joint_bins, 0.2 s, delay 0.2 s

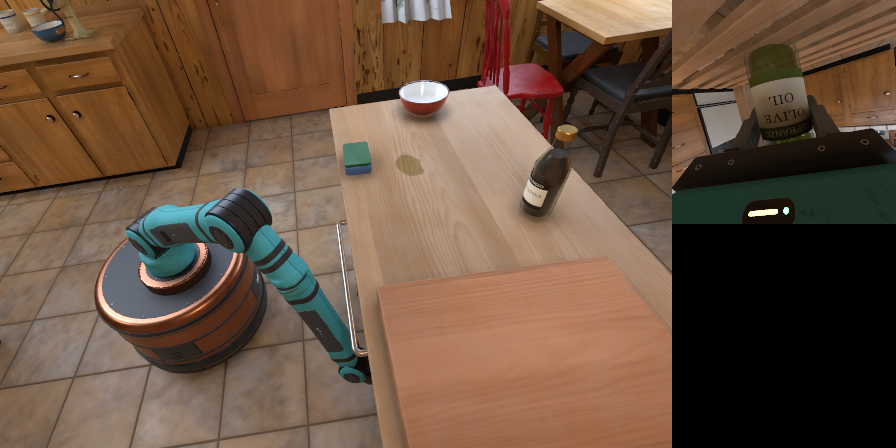R joints -7 56 100 -20 -42 9, 1031 166 356, 85 33 -42, -36 93 1, 59. Camera 1148 -213 1480, -49 50 -72, 78 62 -10

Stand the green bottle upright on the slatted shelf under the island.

128 134 125 131 124 124 113
